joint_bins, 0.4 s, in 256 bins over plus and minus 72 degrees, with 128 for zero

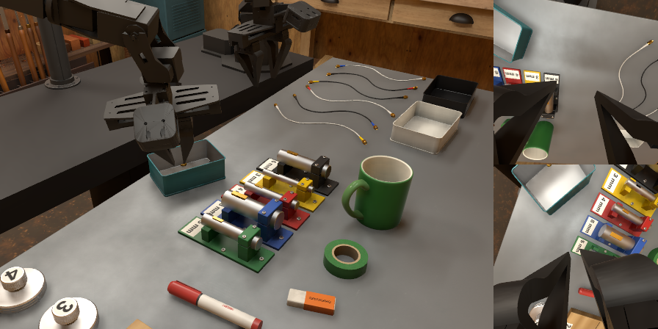R joints 34 23 79 10 72 74, 441 -169 127, -2 19 -98, 67 73 13, 13. L joints 50 23 74 -5 81 50, 378 115 153, 9 3 -100, 1 100 3, 50. Camera 885 -531 476, -55 64 -54, 76 65 1

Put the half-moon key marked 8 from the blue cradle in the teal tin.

135 154 89 114 141 84 52 131 119 140 130 127 129 194
